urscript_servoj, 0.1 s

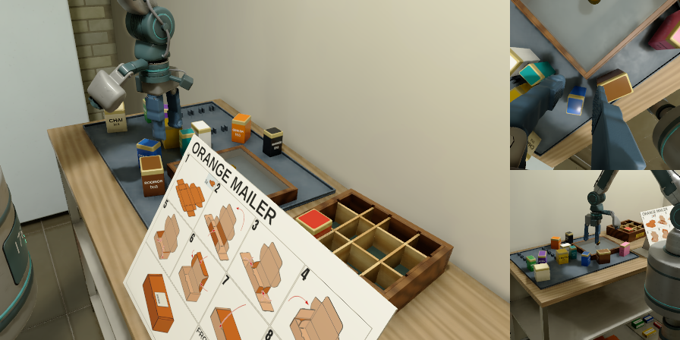R joints -27 36 114 -2 29 -102, 473 218 133, 1 -1 -100, -77 -64 0, 49. Torso joints 258. Base. Camera 295 -666 565, 38 77 -51, 91 -42 4
servoj([-0.4640, 0.6281, 1.9969, -0.0269, 0.5119, -1.7790])
rq_move(117)
set_torso([0.258])
set_base([0.000, 0.000, 0.0000])

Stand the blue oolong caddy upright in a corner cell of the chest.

servoj([-0.5522, 0.6348, 1.9954, -0.0142, 0.5101, -1.7895])
set_base([0.000, 0.000, -0.0001])
